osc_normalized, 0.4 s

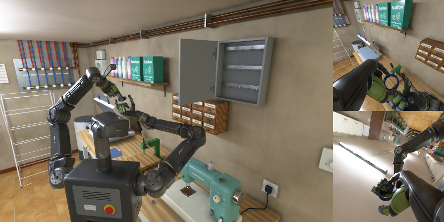R 380 27 671, 18 39 90, -48 84 -26, 45, tips 15 6 124, 15 87 125, 7 44 74, -10 40 66, -21 40 59. L 381 36 679, 25 -53 -81, -93 -38 -4, 29, tips 15 -17 124, 15 -76 125, 6 -45 63, -10 -43 56, -22 -42 51. Camera -643 -357 898, 95 12 -27, 12 -99 -1

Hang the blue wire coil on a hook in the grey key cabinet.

[0.000, 0.014, -0.020, 0.000, 0.000, 0.000, 0.30, 0.000, 0.021, 0.000, 0.000, -0.030, 0.000, 0.000, 0.000, 0.000, 0.000, 0.000, 0.000, 0.000, 0.000, 0.000, 0.000, 0.000, 0.000, 0.000, 0.000, 0.000, 0.72, 0.000, 0.000, 0.000, 0.000, 0.000, 0.000, 0.000, 0.000, 0.000, 0.000, 0.000, 0.000, 0.000, 0.000, 0.000]
